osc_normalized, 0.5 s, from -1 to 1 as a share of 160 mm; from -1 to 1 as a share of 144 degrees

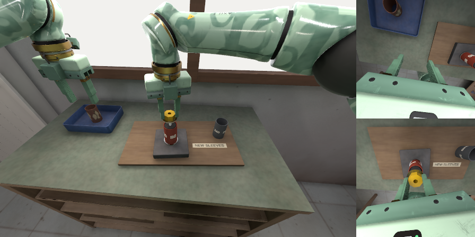R 532 66 168, 0 0 -100, 32 -95 0, 33. L 533 332 204, 0 0 -100, 0 -100 0, 62. Base. Head 6 41. Camera 227 9 415, 75 8 -66, 10 -99 0

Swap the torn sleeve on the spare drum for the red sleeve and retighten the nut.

[-0.001, 0.002, -0.120, 0.000, 0.000, 0.000, 1.00, 0.000, 0.000, 0.000, 0.000, 0.000, 0.000, -0.12, 0.000, 0.000, 0.000, 0.000, 0.000]
